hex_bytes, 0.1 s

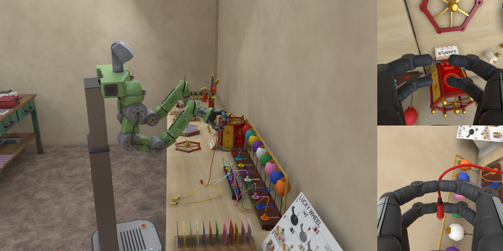R 194 609 1687, 68 14 -72, -44 86 -25, 0, tips 18 -7 131, 18 5 130, -18 10 128, -18 -11 128. L 30 786 2286, 27 96 12, 2 -13 99, 21, tips 19 18 131, 18 -18 131, -18 -19 131, -18 19 131. Base. Camera 1019, 0 34 94, 100 0 0

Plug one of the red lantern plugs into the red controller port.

9387717FD8748E483FFFF800800800800800800800800800800800800800800800800800800D64800800800800800800800800800800800800800800800
